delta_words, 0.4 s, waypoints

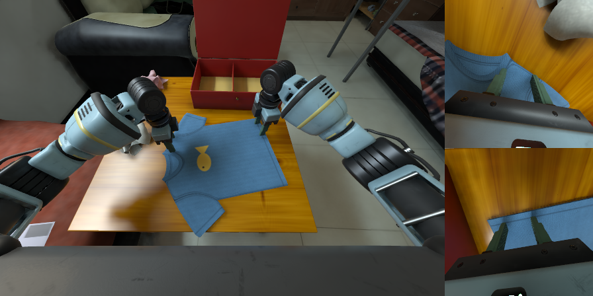R 147 450 377, -2 100 0, 20 1 -98, 49. L -187 454 307, 0 100 1, -19 -1 98, 51. Base. Head 0 58. Camera 1013, 0 85 53, 100 0 0

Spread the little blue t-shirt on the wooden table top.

R down 6 tipaway 0 L right 1 down 6 tipaway 0 close 3 B500500500
